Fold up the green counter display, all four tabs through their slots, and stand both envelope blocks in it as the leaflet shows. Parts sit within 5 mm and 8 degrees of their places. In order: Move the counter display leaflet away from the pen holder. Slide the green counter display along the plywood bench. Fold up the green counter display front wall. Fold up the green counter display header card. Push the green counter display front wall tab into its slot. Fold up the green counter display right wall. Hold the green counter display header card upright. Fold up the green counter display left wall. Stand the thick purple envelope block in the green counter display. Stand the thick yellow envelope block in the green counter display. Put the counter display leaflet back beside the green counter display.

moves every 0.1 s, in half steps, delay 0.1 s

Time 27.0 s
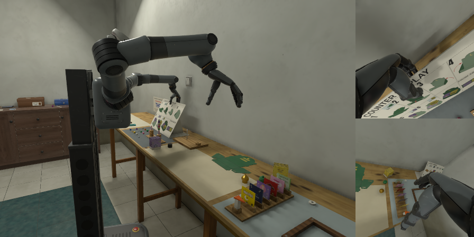C512 R547530462500600500598500481096t517487622i529606623m506607625r482607621e449490417 L492570716464591482419459458041t517482623i526425625m506425625r485425621e422514658

L514466508
L519452507
L521446499501502498500
L518446488501504496500t500503500i500497500m500498500r500497500
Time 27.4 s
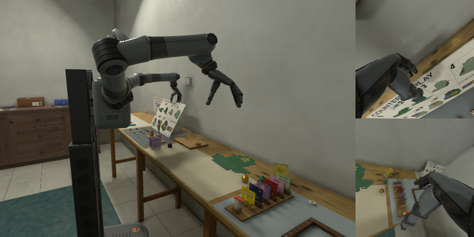C512 R547530462500600500598500481096t517487622i529606623m506607625r482607621e449490417 L495563718464591482419459458044t516484623i526423625m506423625r485423621e428514657

L510452461502508492500t500508500i501492500m500492500r499491500
L503462433505512489500t500513500i501487500m500487500r499486500
L495470410506514485500t500517500i502484500m500483500r499484500
L492474397505516483500t500517500i502483500m500483500r498483499
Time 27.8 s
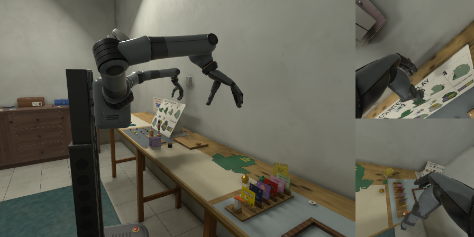C512 R547530462500600500598500481096t517487622i529606623m506607625r482607621e449490417 L499553710468594486414465462059t516491623i527415625m506415625r484415622e420510657

L493476393505518483500t501516499i502484499m500483500r499484499
L495480393504520485500t501511498
L504488393502520486500
L513498398501522488500r500498500
